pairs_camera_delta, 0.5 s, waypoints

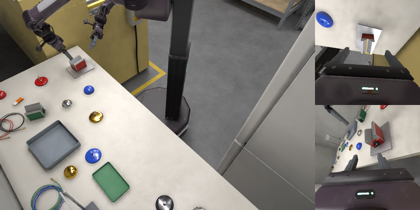R -437 -391 1444, -23 95 -21, -54 6 84, 60. L -557 -309 1302, 19 39 90, -76 -53 39, 110. Base. Camera 1028, 1 -60 -80

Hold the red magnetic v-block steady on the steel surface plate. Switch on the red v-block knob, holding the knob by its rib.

done
